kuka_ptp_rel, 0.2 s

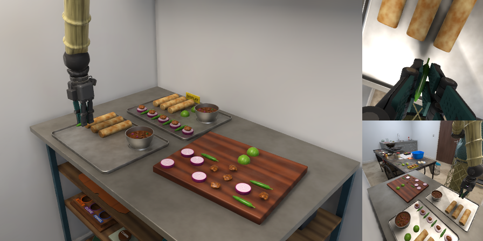R joints 118 -6 26 101 -49 -27 70, 676 48 91, 0 0 -100, -12 -99 0, 11. Torso joints 799. Base. Camera -115 -866 639, 76 48 -43, 53 -85 0

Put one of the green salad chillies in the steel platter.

PTP_REL {A1 -1.44, A2 -4.13, A3 0.42, A4 -2.71, A5 2.20, A6 -0.18, A7 4.92}
GRIP(9.7)
